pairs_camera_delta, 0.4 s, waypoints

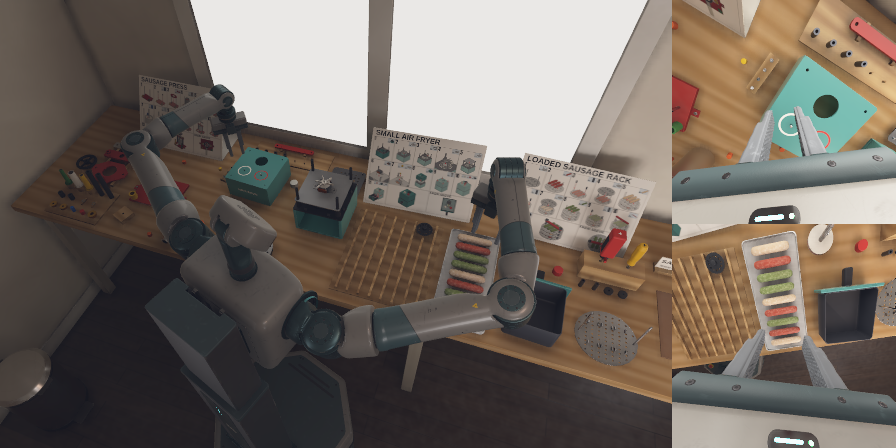R 443 29 1399, 4 62 78, 79 45 -40, 62. L -393 -288 1886, 4 63 78, 95 -27 17, 34. Base. Camera 1446, -4 -62 -78

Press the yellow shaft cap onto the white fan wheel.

R: position x=+0 y=+0 z=+0 | L: position x=-106 y=+8 z=+114 rotation rx=-0.2 ry=-7.3 rz=-9.1 | base forward=+0 left=+0 turn_left=+0.0
